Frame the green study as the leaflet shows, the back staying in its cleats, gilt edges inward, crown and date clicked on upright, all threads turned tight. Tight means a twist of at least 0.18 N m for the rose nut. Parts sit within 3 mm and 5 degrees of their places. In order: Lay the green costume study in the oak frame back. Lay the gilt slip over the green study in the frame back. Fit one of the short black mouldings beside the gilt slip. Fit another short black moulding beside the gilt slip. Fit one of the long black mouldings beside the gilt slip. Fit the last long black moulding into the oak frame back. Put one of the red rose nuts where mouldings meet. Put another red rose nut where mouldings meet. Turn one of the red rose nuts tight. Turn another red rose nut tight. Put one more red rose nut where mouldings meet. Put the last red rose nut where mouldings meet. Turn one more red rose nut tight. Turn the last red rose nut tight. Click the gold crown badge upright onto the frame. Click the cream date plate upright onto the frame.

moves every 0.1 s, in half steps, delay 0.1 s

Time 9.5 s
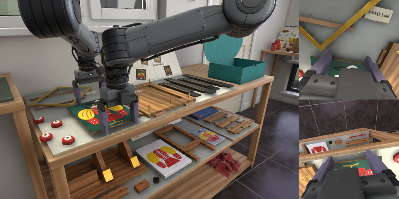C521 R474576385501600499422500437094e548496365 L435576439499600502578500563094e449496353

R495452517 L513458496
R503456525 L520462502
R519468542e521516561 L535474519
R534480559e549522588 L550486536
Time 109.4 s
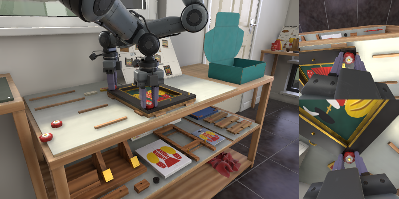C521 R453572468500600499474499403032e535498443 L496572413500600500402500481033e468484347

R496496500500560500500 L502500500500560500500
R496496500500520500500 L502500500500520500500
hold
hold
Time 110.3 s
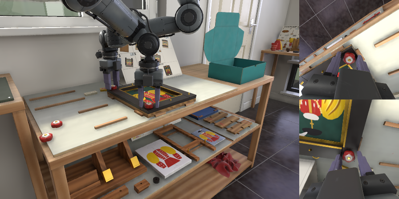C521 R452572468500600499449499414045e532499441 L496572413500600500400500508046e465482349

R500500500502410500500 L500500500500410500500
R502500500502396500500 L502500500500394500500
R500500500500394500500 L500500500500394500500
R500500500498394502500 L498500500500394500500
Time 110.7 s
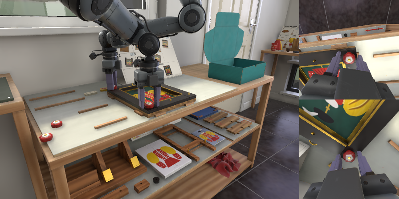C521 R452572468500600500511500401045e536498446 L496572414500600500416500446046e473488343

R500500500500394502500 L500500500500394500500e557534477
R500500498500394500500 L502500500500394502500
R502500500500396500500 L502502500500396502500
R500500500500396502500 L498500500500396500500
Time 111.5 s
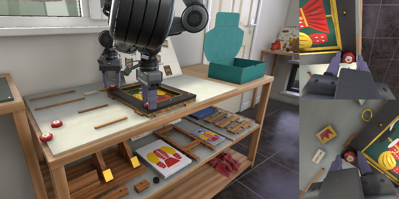C521 R452572468500600500599500517045e539498451 L496572414500600500558500419046e500500334

R500500500500396500500 L500500500500394502500
R500500502500394500500 L500500500500394500500
R500500500500394500500 L500500500502396500500
R500500500500396500500 L500500500502396502500
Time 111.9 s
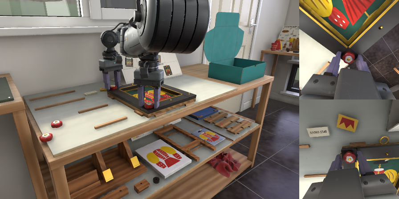C521 R452572468499600500555500584045e537499457 L496572413501600499599499487046e510501330

R498500500500396500500 L500498502500396502500
R498500500500396500500e477500544 L500500500500396500500
R500500500500396500500 L498500500500396500500
R500500500500394498500 L500500500500394502500
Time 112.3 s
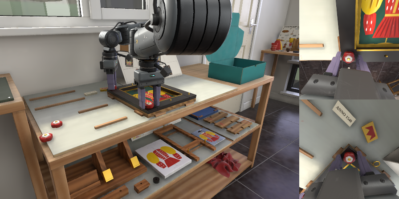C521 R452572468499600500478500597045e533498467 L496572413500600500578500563046e515501327

R500500500500394498500 L500500502500396502500
R500502500500396500500 L500500500502396502500
R502502500500396500500 L500500502502396500500
R502500500500396500500 L502500500500396500500
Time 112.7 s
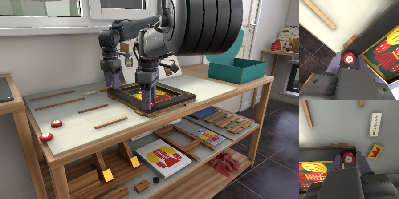C521 R452572468499600500414499550045e527495484 L496572413500600500508500600046e518501327

R500500500498396500500 L498500500500394502500
R498500500498396500500e469474559 L498500500500394502500
R500500500500394500500 L500500500500394500500
R502500498500396500500 L502500500500396500500
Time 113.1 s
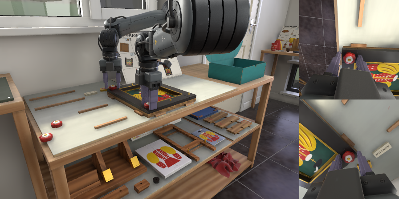C521 R452572468499600500404499472045e521488498 L496572413500600500433500574046e521501330

R500500500500396500500 L500500500500396500500
R500500500500394500500e471472537 L500500500500396500500
R500500500500394500500 L500500500500396502500e511498524
R500500500500394500500 L500500500498396502500
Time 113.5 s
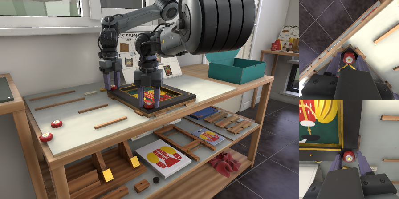C521 R452572468500600500454500411045e514482507 L496572413500600501400500503046e525501335

R500498502500402500500 L500500500498402500500
R500498502500440500500 L500500502500440500500
L500500500500480500500
hold
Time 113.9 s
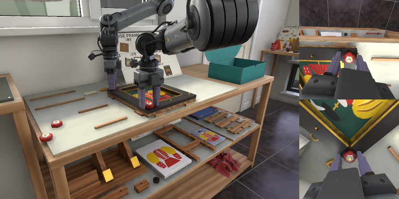C521 R452572468500600500510500401045e510479511 L496572414500600500415500448046e528500340

R500500498500500500476 L498500500500502502476
hold
hold
hold
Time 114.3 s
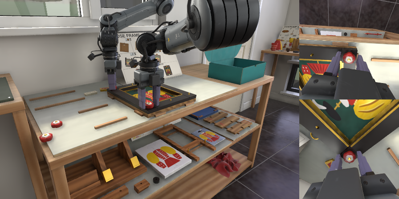C521 R452572468500600500510500401035e510479511 L496572414499600500415500448034e528500340

hold
hold
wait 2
R500500500498546500500 L500500500500544500500
R500500500498592500500e529522475 L500500500500590500500
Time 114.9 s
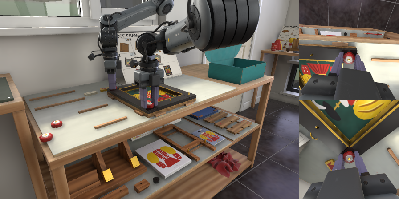C521 R452572468500600500496500400032e511479510 L496572414499600500408500460033e527500338

R498500500500604500500 L500500500498606500500
R498500500500604500500 L500500498498606500500
R498500500500606500500e533530462 L502500498500606500500
R498500500500608502500 L502500498500608500500
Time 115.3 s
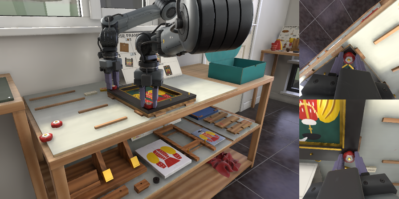C521 R452572468500600500425500434032e517486503 L496572414500600500408500538033e522501332

R498500500500606502500 L502500498500608500500
R496500500500606500500e530530447 L502500498498606500500
R496500500500606500500 L502500498498608500500
R496500500500606502500 L502500498500608500500
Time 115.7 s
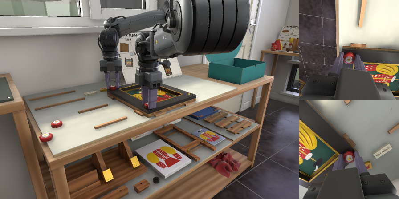C521 R453572468500600500400500508032e524492491 L496572414499600500465500593033e519501328

R496500502500608502500e529528427 L502500498500606500500
R496500502500608502500 L502500498498606500500
R496498502500606502500 L502500498498608500500
R494498501500606502500 L500500496498608500500
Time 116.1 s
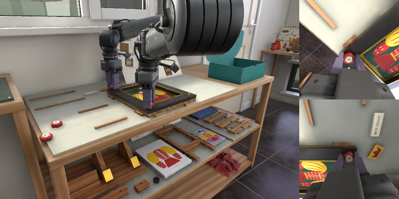C521 R453572468500600500438500578032e530498474 L496572414500600500543500590033e516501327

R494498501500606502500 L500500496498608500500
R494498501500606502500 L500500496498606500500e477498509
R494498501500606502500 L500500496498606500500
R494498501500606502500 L500500496498608500500
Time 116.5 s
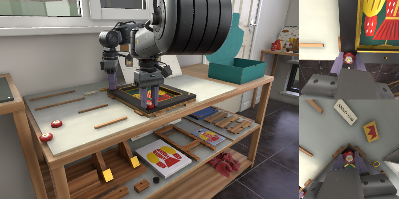C521 R453572468500600500514500599032e535499461 L496572414500600501595500531033e511501328

R496498502500606502500 L500500496498608502500
R494498501498606502500 L500500496498606502500
R494498501498606502500 L500500498498606502500
R496498502500606502500 L500500498498608500500
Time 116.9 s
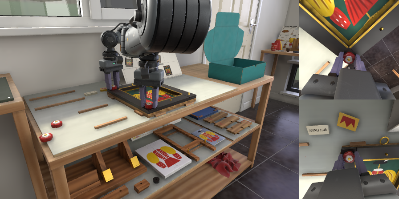C521 R453572467500600499582500557032e538498453 L496572414500600500588500452033e505500332

R496498502500606502500 L500500498500608500500
R496498502500606502500 L500500498500606500500
R496498502500604500500 L500498498500606502500
R496498502500604500500 L500498498500606502500
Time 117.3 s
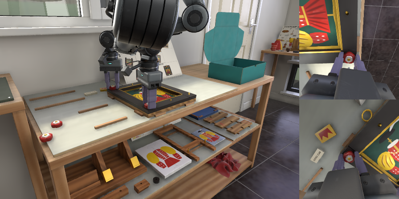C521 R453572467500600500598500480032e539498449 L496572414500600500525500403033e492497336

R496498502500606500500 L500498498500606500500
R496498502500606500500 L500498498498606500500
R496498502500606500500e491502491 L502498498498608500500
R496498502500604500500 L502498498498606500500
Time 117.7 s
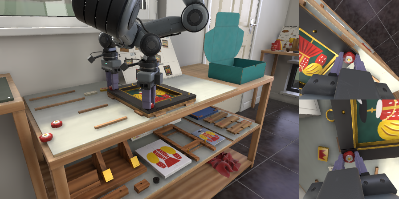C521 R453572468500600500552500415032e538498446 L496572414499600500447500415033e478491341

R496498502500604500500 L502498498498606500500
R496498502500604500500 L502498498498608500500
R496498502500606502500 L502498498498608500500
R496498502500598502514e478502481 L502498498498598500513
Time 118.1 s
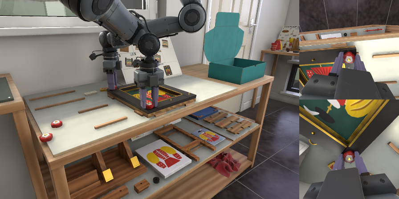C521 R453572468500600500474500403032e534498442 L496572414499600500402500481033e467484347

R496498500500560500500 L502498498498562500500
hold
R496496500500502502500
L502498500500500500500
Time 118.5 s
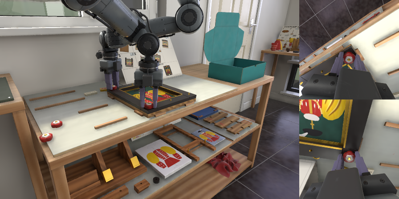C521 R452572468500600500449500414046e532499441 L496572413500600500400500508041e465481349

hold
R500502502 L500500502
hold
hold
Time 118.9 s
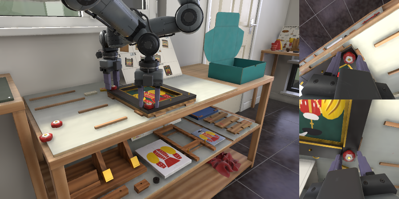C521 R452572468499600500449499414046e532499441 L496572413499600500400499508046e465481349

hold
R500500500500456500500 L500500500500456500500
R500500500500412500500 L500500500500412500500
R502500500500398500500 L504500500500398498500
R500500500500398500500 L502500500500398500500
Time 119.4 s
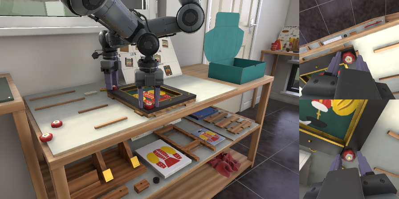C521 R452572468500600500490500401046e535498444 L496572413500600500406500466046e470486345

R500500500500398500500 L498500500500398502500e549534474
R500498500500398502500 L500500500500398502500
R500500500500400502500 L502500500500398500500
R500500500500400500500 L500500500500398500500
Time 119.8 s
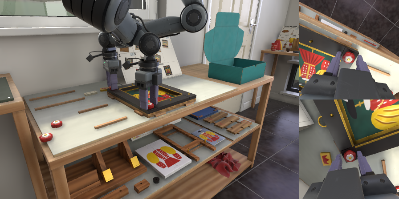C521 R452572468500600500563500423046e538498447 L496572413500600500458500409046e481493340

R500500500500398500500 L500500500500400502500
R500500500500398502500 L500500500500400502500
R500500500500400502500 L500500502502398500500e567522478
R500500500500400500500 L500500500502398500500
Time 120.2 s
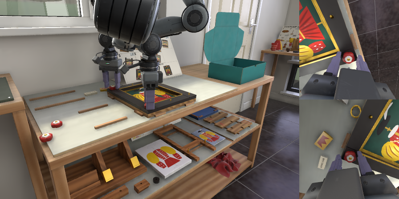C521 R452572468499600500600501490046e539498450 L496572414500600500534500406046e495498336

R500500500500398500500e493502521 L500500498500398502500
R500500500500398500500 L500500502500398502500
R500500502500398500500 L500500502500398500500
R498500500500400500500 L500500500500400500500
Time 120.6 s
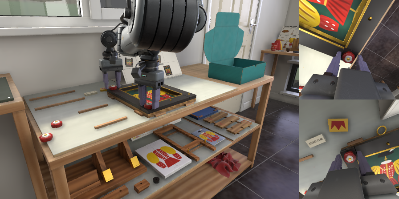C521 R452572468499600500577500564046e538498455 L496572414500600500591500458046e507501332

R500500498500400500500 L500500498500400502500
R500500500500400500500 L500500502502400502500
R500500500500398500500 L500500502502400500500
R498500500500398500500e476500549 L500500500500398500500
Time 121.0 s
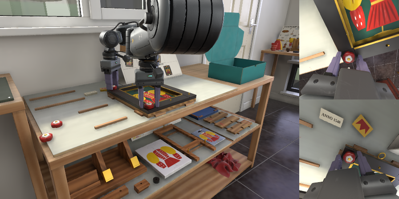C521 R452572468499600500510500599046e535499462 L496572414500600500594500534046e513501328

R500500500500398500500 L500500500500398502500
R500500502500400498500 L500500502500400502500
R500502500500400498500 L500498500500400500500
R500502498500400500500 L498498500502398500500
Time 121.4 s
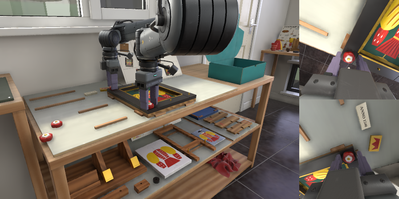C521 R452572468500600500437500577046e529497477 L496572413500600499542500591046e516501327

R502500500500398500500 L500500502502398502500
R502500500500398500500 L500500500500400502500
R500500500500400500500 L500500500500400500500
R500500500500400500500e471474555 L500500500500398500500
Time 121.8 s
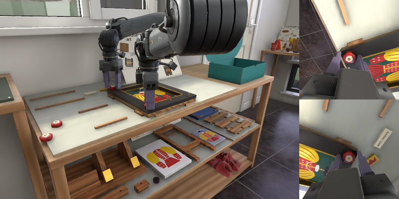C521 R452572468499600500400499510046e523491494 L496572413500600500466500594046e519501328

R500500500500398500500 L500500500500398500500
R500500500498398500500 L500500500500400500500
R500498500500400500500e471472539 L500500500500400500500e506498515
R500500500500406500500 L500500500498406502500
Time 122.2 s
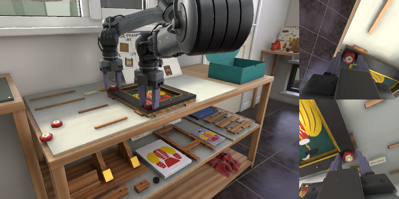C521 R452572468500600500423500437046e517485504 L496572414500600500409500542046e522501331

R500500498500442500500 L500502498498442502500
R500500502500480500500 L500500500500480500500
L500500500
R500500500498502500476 L500500500500502500476
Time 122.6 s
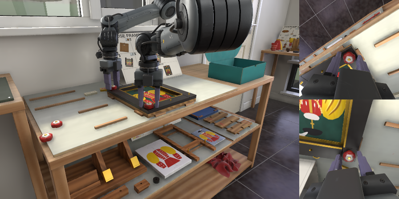C521 R452572468500600500450500413046e514483507 L496572413500600500400500507046e523501333

hold
R500500500500500500500
hold
hold
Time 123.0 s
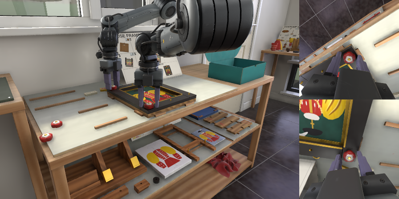C521 R452572468500600499450499414037e515483507 L496572414500600500400500508034e523501333

hold
hold
hold
R500500500500546500500 L500500498500544500500
R500500500500590500500e528526465 L500500498500590500500
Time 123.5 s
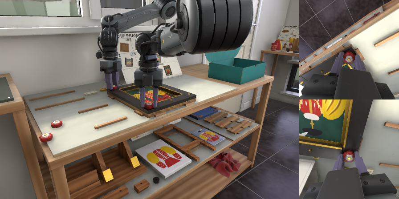C521 R452572468500600499446499416032e516484505 L496572414500600500401500513033e522501332

R500500500500604500500 L500500498500604500500
R498500500500606500500 L500500498500606500500
R498500500500606500500e529530445 L500500498500606500500
R496500500500606500500 L500500498500608500500
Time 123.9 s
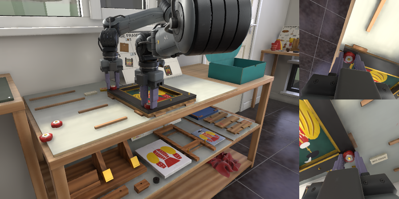C521 R453572468500600500402500480032e523490495 L496572414500600500439500579033e519501328

R496498500498606500500 L500500498500608500500
R496498500498606500500e525528426 L500500498500606500500
R494498499500606500500 L500500500500606502500
R494498499500606500500 L500500500500608502500
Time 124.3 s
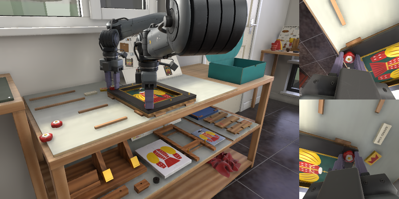C521 R453572468500600500418500557032e529496480 L496572414500600500515500599033e516501327

R494498501500606500500 L500500500500608500500
R494498501500606502500 L500500500498606500500
R494498501500606502500 L500500500498604500500
R494498501500606502500 L500500500498604500500
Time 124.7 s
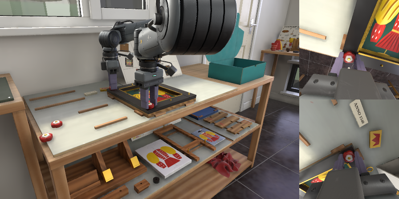C521 R453572467500600500485500599032e534498464 L496572413499600500583500556032e513501327

R494498503500606502500 L500500502500606500500
R494498503500606502500 L500500502500604500500
R494498503500606502500 L500500502500604500500e465498522
R494498503500606502500 L502500502500606500500
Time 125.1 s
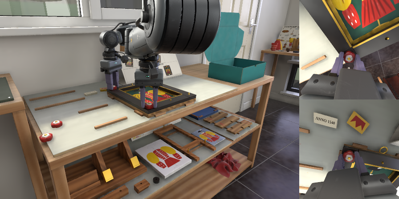C521 R453572467500600500561500579032e538498455 L496572413500600500598500479032e506501331

R493498505500606502500 L502500502500606500500
R495498505500606502500 L502500502500604500500
R495498505500606502500 L502500500500604500500
R495498505500604502500 L504500500500606500500
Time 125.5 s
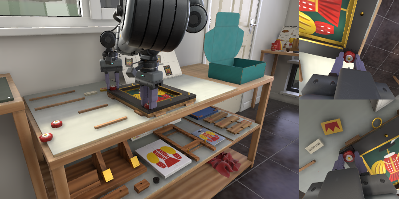C521 R453572467500600500600500510032e539498450 L496572414500600500552500415032e495498335

R495498505500604502500 L504500500500606500500
R495498505500606500500 L504500498500604500500
R497496506500606500500 L504498498500604500500
R498496504500606500500 L504498497498606500500
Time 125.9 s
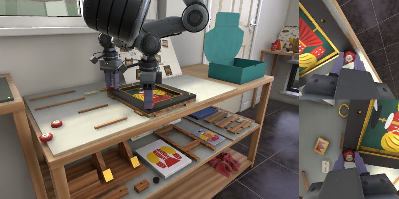C521 R453572467500600499576499435032e538498446 L496572414500600500474500403032e480493340

R496496503502608500500e491500495 L502498496498606500500
R494498503502608500500 L502500496498604500500
R496498503502608500500 L502500496498606500500
R496498502500602500500 L502498496498600498500
